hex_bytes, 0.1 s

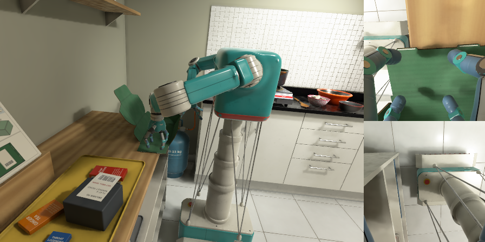R 98 486 1304, 9 99 7, 63 0 -78, 126, tips 0 -102 103, 104 0 100, 0 104 100, -104 0 101. L -87 467 855, 0 100 -1, -79 0 -61, 73, tips 0 43 123, 43 0 123, 0 -43 123, -43 0 123. Base. Camera 1303, 3 37 93, 100 -7 0

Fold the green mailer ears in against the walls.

7BD71C7B781680273A00080080080080080080080080080080080080072573E7FF8028017E46BC800800800800800800800800800800800800800800800
